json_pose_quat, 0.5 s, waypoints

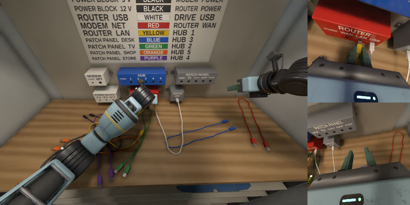R 586 -351 223, 76 7 -64, 9 -100 -1, 34. L 676 36 71, 70 -1 -71, 1 -100 3, 14. Base. Head 0 40. Camera 185 0 481, 76 0 -64, 0 -100 0
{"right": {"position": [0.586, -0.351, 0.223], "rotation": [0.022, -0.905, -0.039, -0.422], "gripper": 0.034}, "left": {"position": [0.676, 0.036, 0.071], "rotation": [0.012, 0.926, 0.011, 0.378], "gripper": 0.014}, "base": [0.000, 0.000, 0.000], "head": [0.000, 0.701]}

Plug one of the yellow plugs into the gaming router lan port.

{"right": {"rotation": [0.021, -0.908, -0.036, -0.417]}, "left": {"position": [0.688, 0.036, 0.071], "rotation": [0.009, 0.925, 0.010, 0.379], "gripper": 0.000}, "base": [-0.001, 0.000, 0.000]}
